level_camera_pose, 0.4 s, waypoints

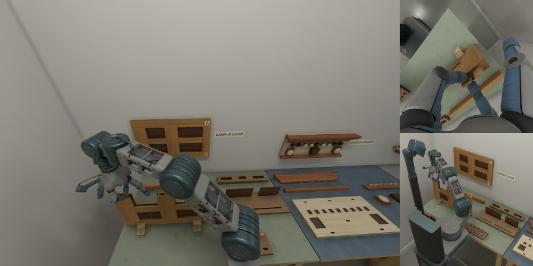R -323 517 349, 1 100 0, -5 0 100, 9, tips 0 -11 155, 98 0 156, 0 17 156, -98 0 156. Base. Camera 781, 0 52 86, 100 0 0
R419629337501600500495500600009t500500500i500500500m500500500r500500500 B500500500

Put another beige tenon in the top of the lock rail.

R422620336501600500495500600029t500487502i524500484m500508501r478500486
